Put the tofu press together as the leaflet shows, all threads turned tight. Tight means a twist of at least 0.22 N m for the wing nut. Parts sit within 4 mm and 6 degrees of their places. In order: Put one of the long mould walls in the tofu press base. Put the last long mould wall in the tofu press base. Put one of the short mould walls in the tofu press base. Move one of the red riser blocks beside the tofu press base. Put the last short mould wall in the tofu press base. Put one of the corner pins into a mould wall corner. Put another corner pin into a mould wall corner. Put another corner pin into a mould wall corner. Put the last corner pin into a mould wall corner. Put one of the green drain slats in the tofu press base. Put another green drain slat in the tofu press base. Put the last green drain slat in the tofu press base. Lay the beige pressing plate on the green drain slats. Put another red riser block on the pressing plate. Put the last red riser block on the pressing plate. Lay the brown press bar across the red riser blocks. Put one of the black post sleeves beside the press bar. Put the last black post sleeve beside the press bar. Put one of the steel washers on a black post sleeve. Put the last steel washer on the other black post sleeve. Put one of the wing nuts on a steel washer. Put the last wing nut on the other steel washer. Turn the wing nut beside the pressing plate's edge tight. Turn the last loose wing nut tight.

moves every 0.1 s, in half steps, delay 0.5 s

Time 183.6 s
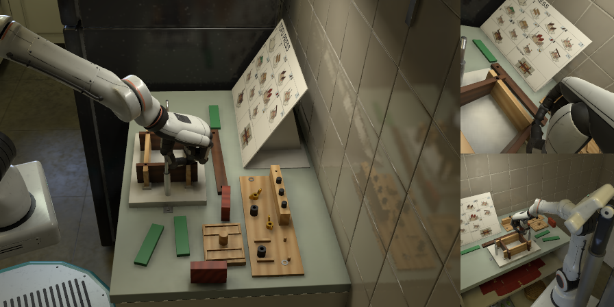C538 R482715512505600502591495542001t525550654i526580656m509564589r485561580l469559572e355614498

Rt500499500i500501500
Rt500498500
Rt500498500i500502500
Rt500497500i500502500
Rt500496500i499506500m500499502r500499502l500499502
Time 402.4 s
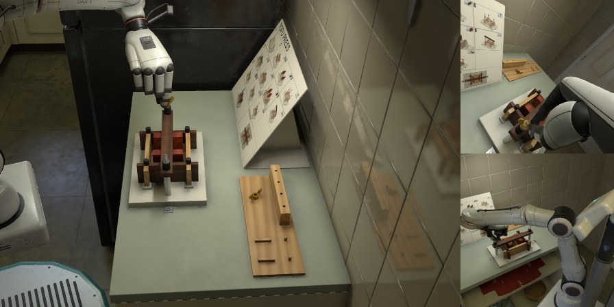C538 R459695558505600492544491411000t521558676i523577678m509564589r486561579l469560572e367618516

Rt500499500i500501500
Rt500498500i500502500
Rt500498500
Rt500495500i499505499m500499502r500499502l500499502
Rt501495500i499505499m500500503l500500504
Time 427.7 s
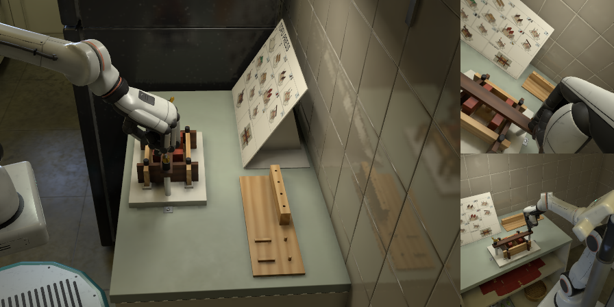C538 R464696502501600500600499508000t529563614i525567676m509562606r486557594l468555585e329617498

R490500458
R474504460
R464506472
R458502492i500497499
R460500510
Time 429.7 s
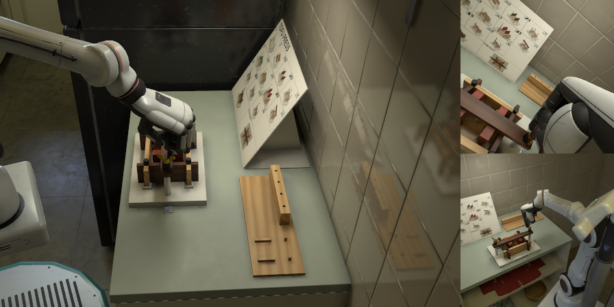C538 R473696500500600500600500509000t529563614i525566676m509562606r486557594l468555585e338615497

Ri500497499
hold
Ri500496499
R498500500
R490500502i501495498
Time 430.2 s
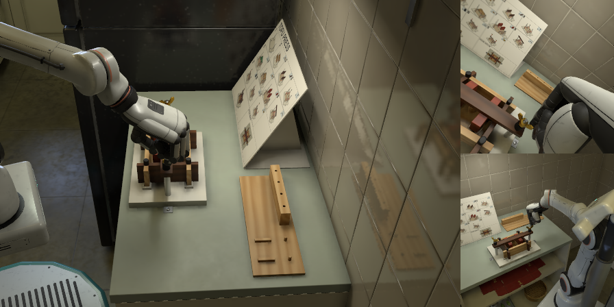C538 R469696493501600500600499509000t529563614i524571678m509562606r486557594l468555585e334616499

R484498504
R480498508
R482500512
hold
hold
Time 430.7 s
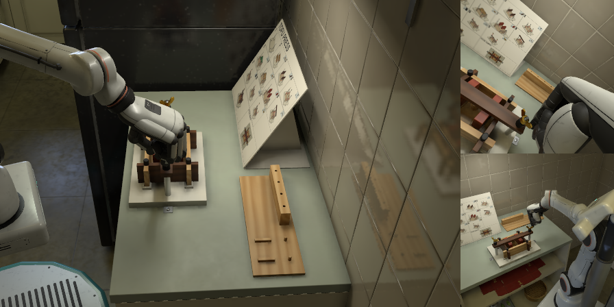C538 R468696493501600500600499509000t529563614i524569677m509562606r486557594l468555585e333616499

hold
Ri499502501
hold
R500498502
Ri499504501
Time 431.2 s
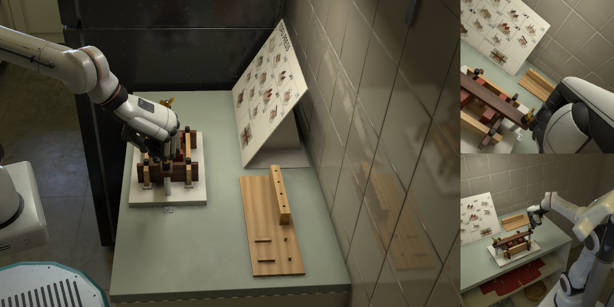C538 R464696495501600500600499509000t529562614i525565676m509562606r486557594l468555585e329617499

hold
Ri499504501
Ri499505501
R498500502
R496500508i499506502
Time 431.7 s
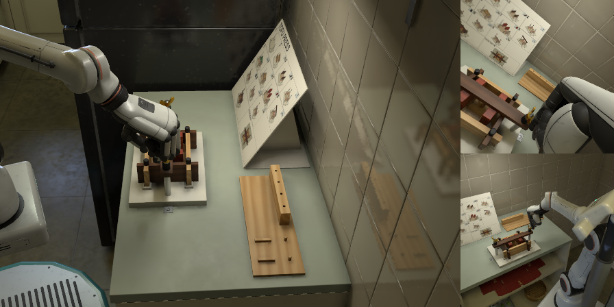C538 R464696495501600500600499509000t529563614i525565676m509562606r486557594l468555585e329617499

R492500516
R494500520
R498500520i499503501
R500500512
hold
R500500502i500499500
hold
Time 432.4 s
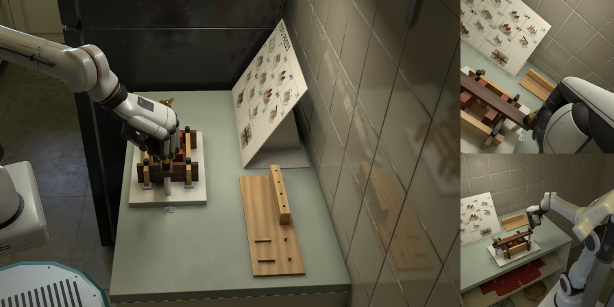C538 R463696496501600500600499509000t529563614i524569677m509562606r486557594l468555585e328617499

hold
R504500508i500499500
R506500516i500499499
R510500518
R512500514
R510500508
hold
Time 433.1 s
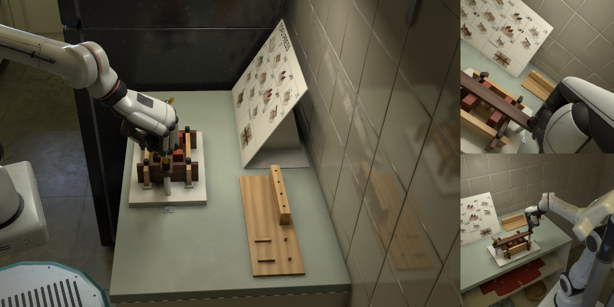C538 R463696499501600500600499509000t529563614i524569677m509562606r486557594l468555585e327617498

hold
hold
R508500504i499505502
R516500506
R520500504i499506502
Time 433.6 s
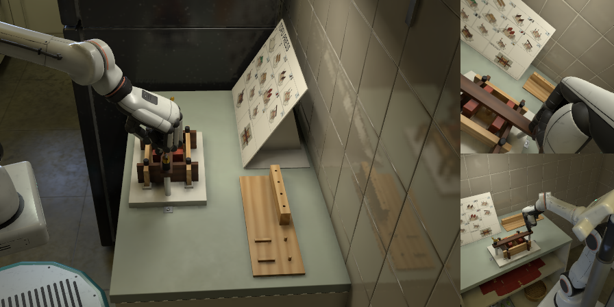C538 R465696503501600500600499509000t529562614i525564675m509562606r486557594l468555585e330617497

R520500500i498507502
R514500500i498508502
Ri498509503
Ri498509503
Ri498510503
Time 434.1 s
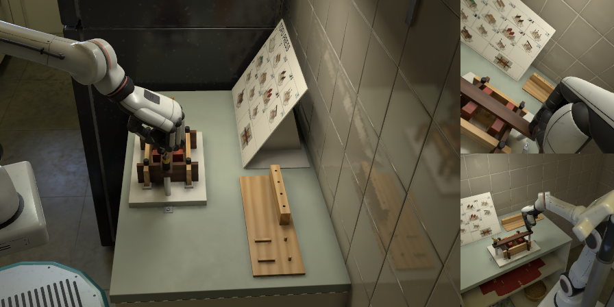C538 R467696503501600500600499509000t529562614i525564676m509562606r486557594l468555585e331616497

Ri497513504
R510500496i498512504
R516500492i497513504
R518500490
R518500488i497516505
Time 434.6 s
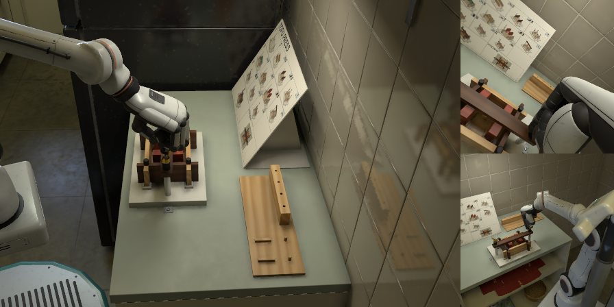C538 R469696504501600500600499509000t529562614i525562675m509562606r486557594l468555585e334616497

R514498490i496518507
Ri496519507
Ri496521508
R510498492i496521507
Ri496521506
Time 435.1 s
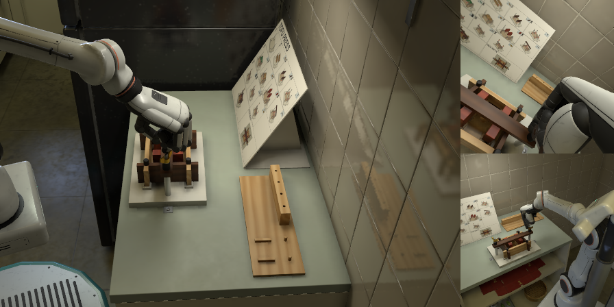C538 R471696503500600501600500509000t529563614i526559672m509562606r486557594l468555585e336615497

R510498492i496524507
R512498486i495528508
R516498482i494529509
R516498482i494530508
Ri494531508
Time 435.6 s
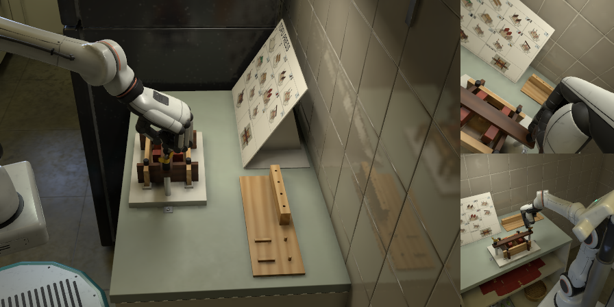C538 R471696503500600501600500509000t529562614i526559674m509562606r486557594l468555585e337615497

R512498486i494532508
Ri495530507
R512498488i494531507
R498498500i494532507
R484498510i494533507
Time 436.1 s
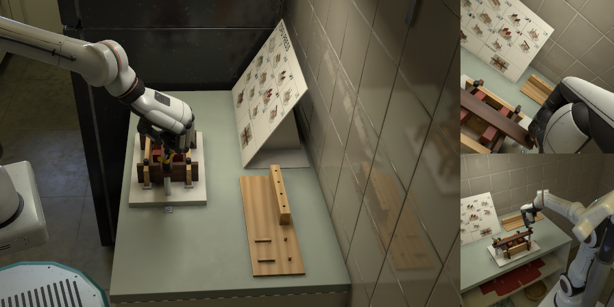C538 R472696502500600501600500509000t529563614i526560674m509562606r486557594l468555585e338615497

R486494514i495530505
R492488510i496522503
R498474508i498512501
R496464506i501489498
R498472502i503481496
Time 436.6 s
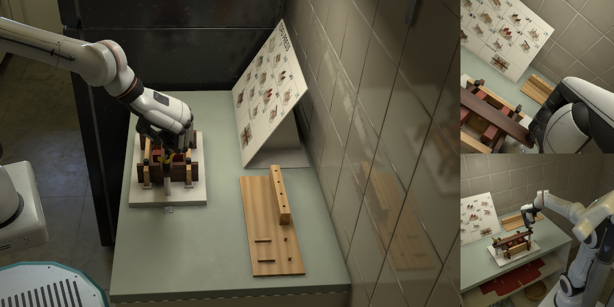C538 R470696503500600501600500509000t529562614i525567676m509562606r486557594l468555585e336615497

Ri503483496
Ri501491498
hold
R498500502
R498498520
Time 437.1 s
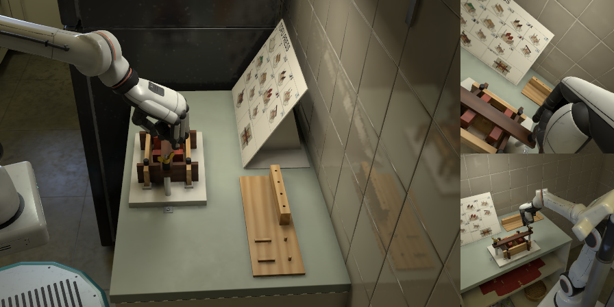C538 R468691506501600500600499508000t529563614i522586681m509562606r486557594l468555585e332616497

R498496542i500499500
R498494566
R496494582i500499500
R495492590
R495492596i500501500
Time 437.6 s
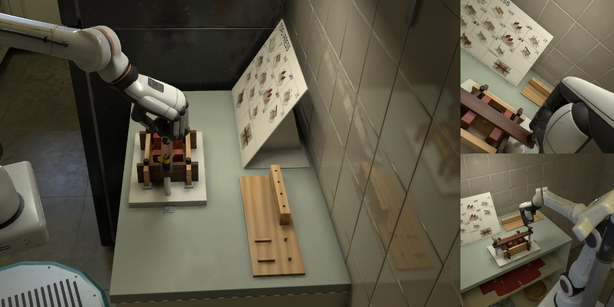C538 R468690506501600500600499509000t529563614i524568677m509562606r486557594l468555585e332616497

R495492598
R495494594
R495492592
R495496584
R496502560
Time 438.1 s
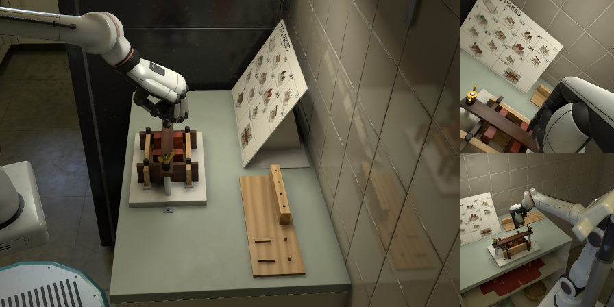C538 R467689524501600500600499508000t529563614i525567677m509562606r486557594l468555585e333616493

R498510534
R498508514i499502501
hold
hold
hold
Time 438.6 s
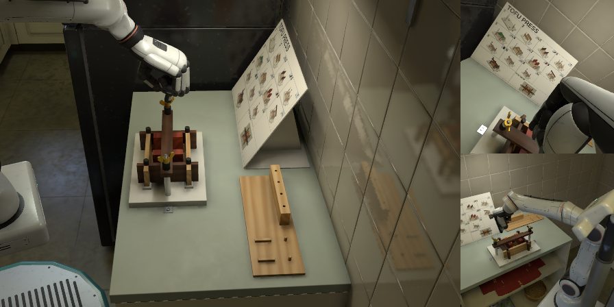C538 R466687550501600500600499508000t529562614i525565676m509562606r486557594l468555585e342615493

R500500498
hold
hold
R500500496
hold
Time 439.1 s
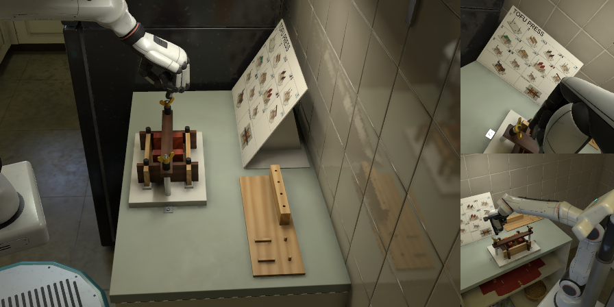C538 R465688555501600500600499509000t529563614i524567677m509562606r486557594l468555585e344615493

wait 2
R498510498
R498522498500502500500
R498526498
R496522500
R488516498
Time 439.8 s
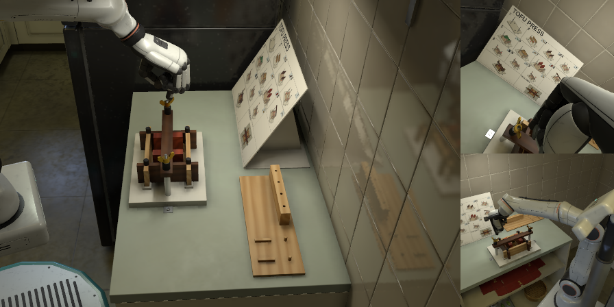C538 R465689555501600501600499509000t529563614i524568677m509562606r486557594l468555585e344615493

R478510496500500500500
R470504500
R466500510
R472498524
R482500534
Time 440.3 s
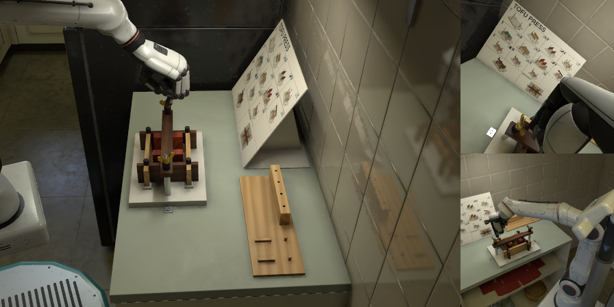C538 R465694555501600500600499508000t529563614i524568677m509562606r486557594l468555585e344615493

R500500538
R514500536i500498499
R528500526
R536500514i500499500
R538500496
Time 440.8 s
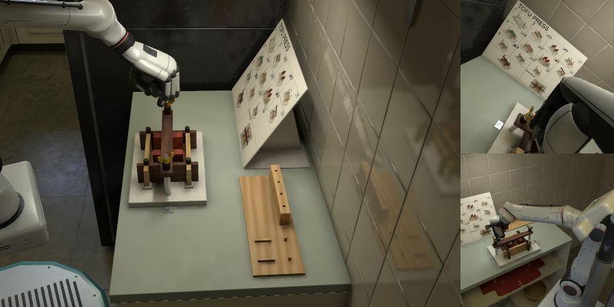C538 R458695557501600501600499508000t529563614i524569677m509562606r486557594l468555585e340615490

R534500482
R524498470i499505502
R512500462i499507502
R496500458i499508503
R480502460i499505502
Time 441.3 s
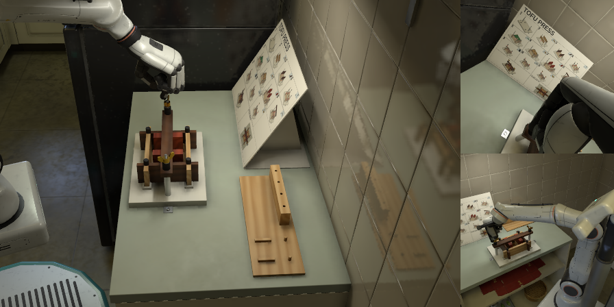C538 R463695565500600500600500508000t529563614i525563675m509562606r486557594l468555585e349614496

R466498474i499505501
R460500488
R460500504i499503501
R466500518i500498500
R478498532
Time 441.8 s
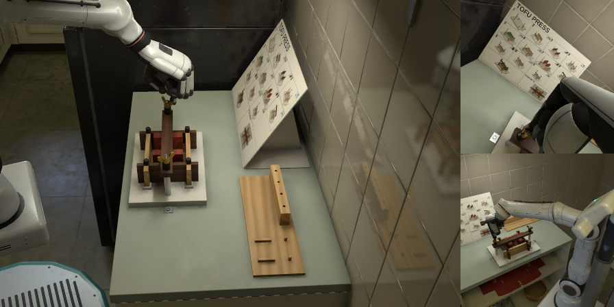C538 R467695558500600501600500508000t529563614i525567677m509562606r486557594l468555585e348614496

R492500538i501495499
R510500542i501496499
R524500534i501494498
R534500520i501495498
R538500504
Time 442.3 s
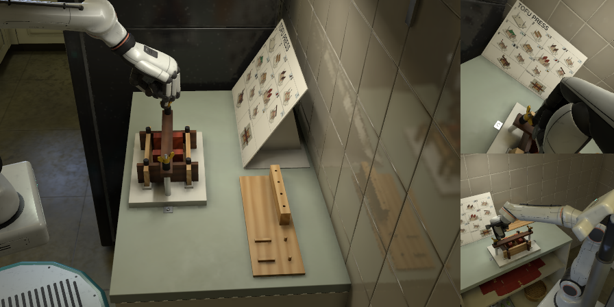C538 R458695556501600501600499508000t529563614i523578680m509562606r486557594l468555585e340615490

R538500486i500498499
R530500474
R516498464i499502501
R502500458i499505502
R486502458
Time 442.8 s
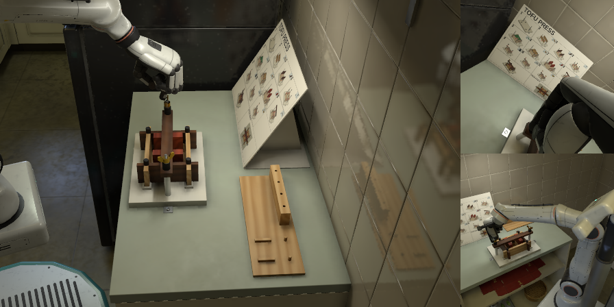C538 R461695565500600500600500508000t529563614i525564675m509562606r486557594l468555585e347614495

R472506462
R462502480
R458500498i500499500
R464500516i500498499
R472500528i501495498
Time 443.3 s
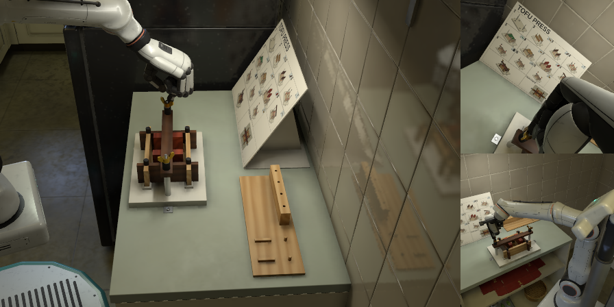C538 R467695559501600501600499508000t529563614i526561674m509562606r486557594l468555585e348614496

R488498536i501494498
R502498538
R520500532i501495498
R530500522i500499499
R536500508
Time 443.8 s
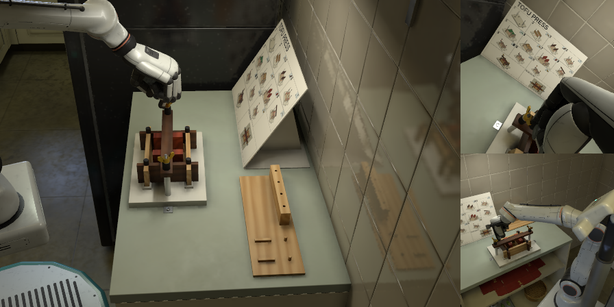C538 R459696556501600501600499508000t529563614i524568677m509562606r486557594l468555585e341615491

R538500494i500502501
R532500478
R522500466
R506500460i499503502
R492500456i499504502
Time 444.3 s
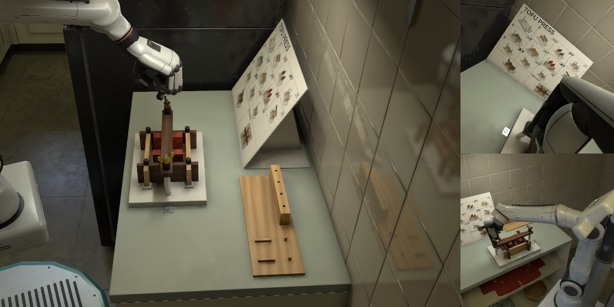C538 R462696565500600500600500508000t529563614i526558673m509562606r486557594l468555585e348614495

R476504456i499504501
R464504470i499502500
R458500492i499502500
R460500510
R470500524i499502500
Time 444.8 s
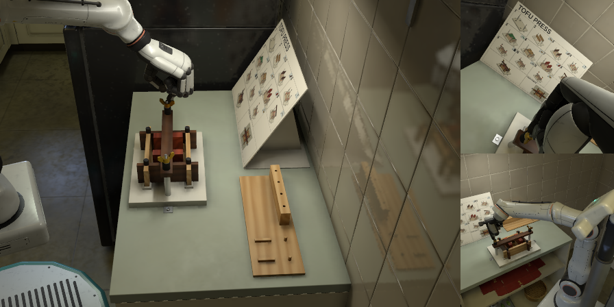C538 R467695561500600501600499508000t529563614i526560674m509562606r486557594l468555585e349614496

R482500534i499503500
R498500538
R512500536i499504501
R526500526
R536500514
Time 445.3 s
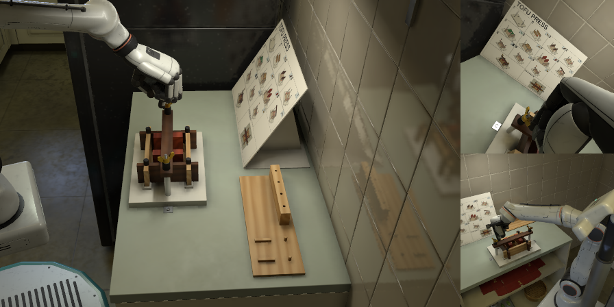C538 R459696555501600501600499508000t529562614i525565676m509562606r486557594l468555585e341615491

R538498498i499505501
R536498484
R526498470
R512500462i498506502
R496500458i498507502
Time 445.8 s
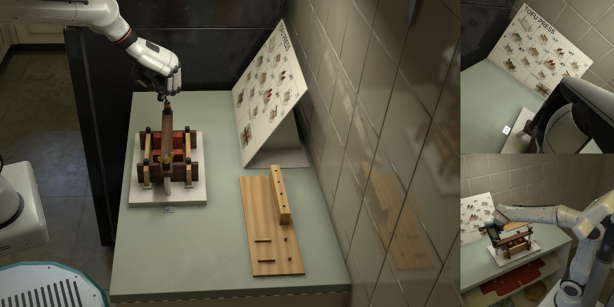C538 R460696564501600500600499508000t529562614i525565676m509562606r486557594l468555585e346614494

R482500462i498507502
R472498472
R470500484
R478500494i499500500
R490500498i500497499
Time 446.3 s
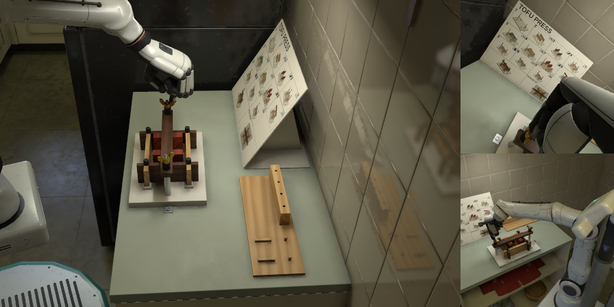C538 R468696560500600500600500508000t529562614i525566676m509562606r486557594l468555585e349614496

hold
Ri500496499
Ri500496499
R490500500i500495498
R482500504i501493498
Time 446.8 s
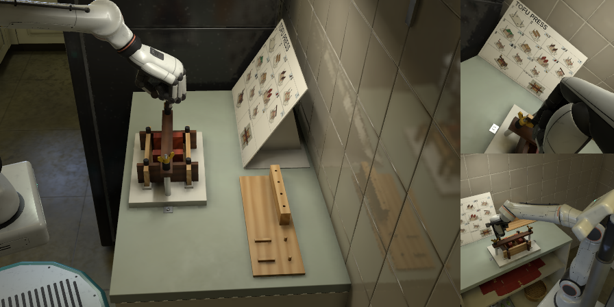C538 R463696554501600501600499508000t529563614i523576679m509562606r486557594l468555585e342615492

R478500506
R478500508i502488497
hold
Ri502484495
R492502504i502484495
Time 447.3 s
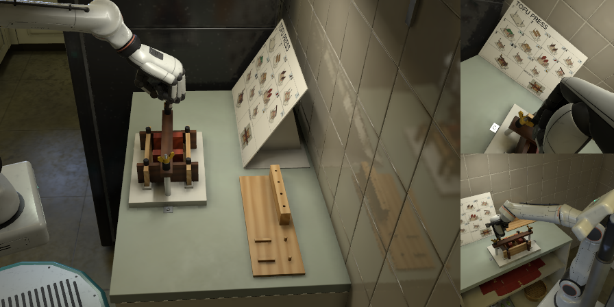C538 R462696554501600501600499508000t529563614i523577679m509562606r486557594l468555585e342615492

Ri503483495
Ri503480493
R488500506
R484500512i503480493
R482500518i504476491
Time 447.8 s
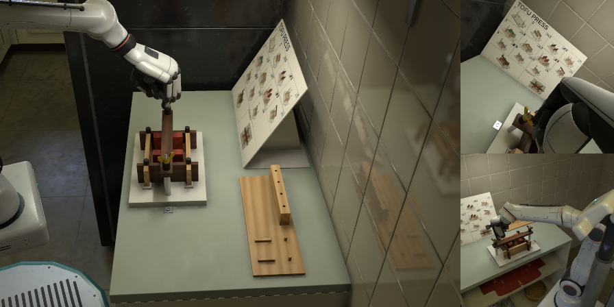C538 R460696555501600500600499508000t529563614i523578680m509562606r486557594l468555585e341615491

R484500518i505474490
Ri505473490
Ri505472489
Ri503475490
R488500510i505473489
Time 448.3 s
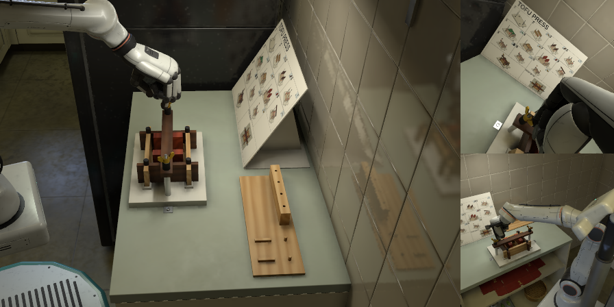C538 R459696555501600500600499508000t529563614i523577679m509562606r486557594l468555585e341615491

R496500500
R504498490
R504494486i505474489
R500486488i504480491
R500470492i501493497
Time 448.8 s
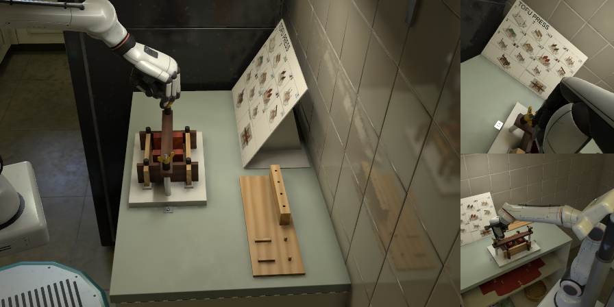C538 R459696556501600500600499507000t529563614i523575679m509562606r486557594l468555585e341615491

R500462494i499506502
R500472496i498509503
Ri498507503
Ri499504502
Ri500502501
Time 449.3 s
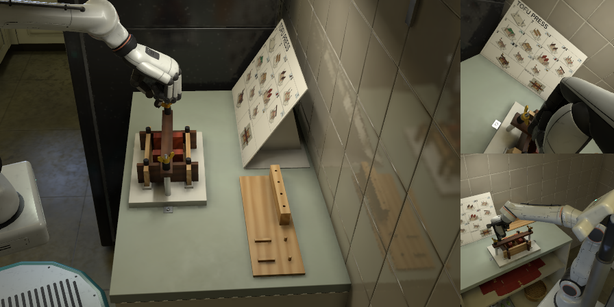C538 R460695554501600500600499508000t529561614i526558673m509562606r486557594l468555585e340615491

R498496498i500502501
R494480496
R488460492
R472440486
R458428480
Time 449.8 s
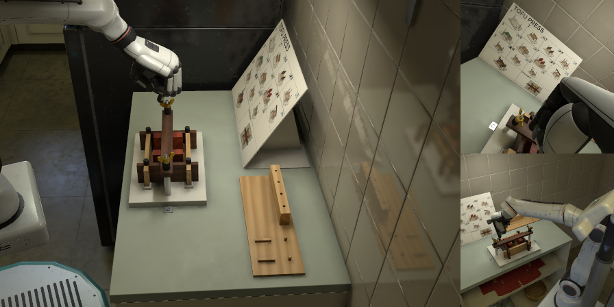C538 R460690553501600500600499508000t529563614i525566676m509562606r486557594l468555585e339615490

R454422478
R456428480
R466442484
R476460488
R490480494
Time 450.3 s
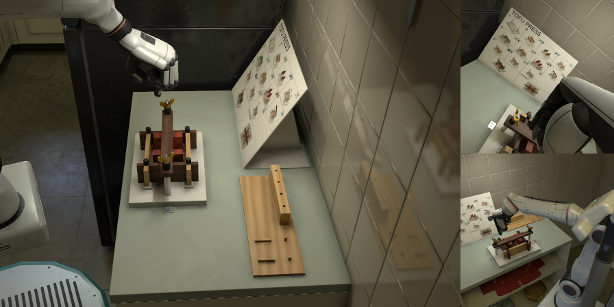C538 R457682551501600501600499508000t529563614i525567676m509562606r486557594l468555585e336616488

hold
hold
R500500498
Ri499502501
Rt500501508i498513504m500500506r500500501
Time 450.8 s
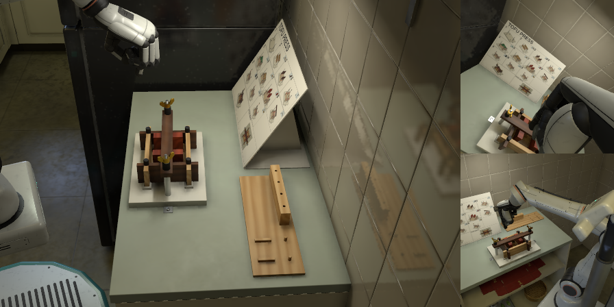C538 R447665546501600501600498508000t529563614i525567676m509562606r486557594l468555585e327618483

Rt498489541i499531506m499505529r500497517l501497508
Rt494455561i501558504m497537560r498514554l500501538
Rt493429548i504564497m497572561r496566574l496535565
Rt495439520i506544495m499570537r497590555l490578555
Rt498465500i505522495m500543510r499574519l492587518
